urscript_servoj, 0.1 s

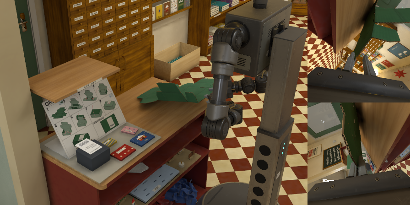R joints 5 35 -97 110 59 -3 -69, 307 -75 129, 81 56 -17, -21 1 -98, 3. L joints -11 30 -83 116 52 -5 -71, 260 43 141, 81 -53 -24, 37 15 91, 26. Torso joints 906. Base. Camera -655 1751 1213, 52 -69 -50, -80 -60 0
servoj([0.0881, 0.6101, -1.6884, 1.9217, 1.0298, -0.0568, -1.2011]) # right
rq_move(249) # right
servoj([-0.1862, 0.5249, -1.4553, 2.0281, 0.9013, -0.0948, -1.2453]) # left
rq_move(195) # left
set_torso([0.906])
set_base([0.000, 0.000, 0.0000])

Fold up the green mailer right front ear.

servoj([0.0883, 0.6092, -1.6882, 1.9195, 1.0305, -0.0535, -1.2007]) # right
rq_move(255) # right
servoj([-0.2032, 0.4012, -1.4391, 1.9260, 0.9800, -0.0375, -1.4756]) # left
set_base([0.000, 0.000, -0.0001])
